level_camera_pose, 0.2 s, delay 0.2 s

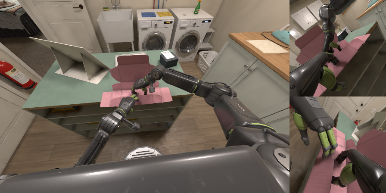R -35 535 398, 0 100 1, -99 0 17, 51, tips 15 13 124, 23 81 125, 6 77 125, -10 41 60, -22 40 54. L -67 529 300, 14 91 39, -31 42 -85, 69, tips 15 -4 125, 24 -89 125, 7 -88 125, -10 -40 66, -21 -39 59. Base. Head -6 55. Camera 1402, 0 82 58, 100 0 0
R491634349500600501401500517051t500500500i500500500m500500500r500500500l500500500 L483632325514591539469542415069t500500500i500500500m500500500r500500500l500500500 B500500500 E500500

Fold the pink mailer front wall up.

R492637349501600500401501517036t500506499i500498500m500501500r499500500 L483634328512594533469535412075m498488502r500500499
